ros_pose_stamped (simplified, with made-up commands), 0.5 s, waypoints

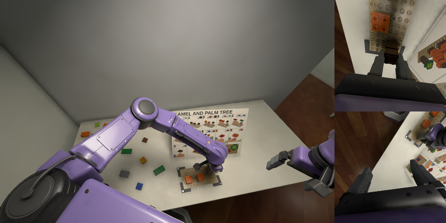R 367 -299 1087, 0 0 -100, 26 97 0, 94. L 409 -114 829, 10 -15 -98, 86 51 0, 31. Base. Camera 119 29 1536, 61 23 -76, 35 -93 0
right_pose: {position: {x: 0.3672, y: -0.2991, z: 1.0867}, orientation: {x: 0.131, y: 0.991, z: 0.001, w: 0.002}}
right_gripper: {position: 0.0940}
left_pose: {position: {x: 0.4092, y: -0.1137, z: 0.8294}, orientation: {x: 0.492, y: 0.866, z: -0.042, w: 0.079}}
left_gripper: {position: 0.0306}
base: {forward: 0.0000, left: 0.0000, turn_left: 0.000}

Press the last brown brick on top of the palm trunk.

right_pose: {position: {x: 0.3695, y: -0.3000, z: 1.0856}, orientation: {x: 0.131, y: 0.991, z: 0.001, w: 0.000}}
left_pose: {position: {x: 0.4089, y: -0.1136, z: 0.8250}, orientation: {x: 0.491, y: 0.867, z: -0.042, w: 0.076}}
left_gripper: {position: 0.0000}
base: {forward: -0.0004, left: 0.0000, turn_left: 0.000}
